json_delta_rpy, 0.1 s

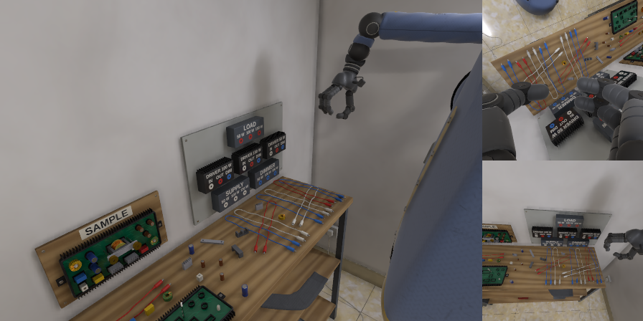R 550 -553 432, 15 42 -89, 44 78 44, 38, tips 0 -31 159, 15 29 160, -15 29 160. Base. Camera 113 538 750, 60 -70 -40, -77 -63 -6

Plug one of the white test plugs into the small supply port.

{"arm": {"position": {"x": 2.7, "y": 2.9, "z": -14.2}, "rotation": {"roll": 0.7, "pitch": 0.2, "yaw": -0.4}}}
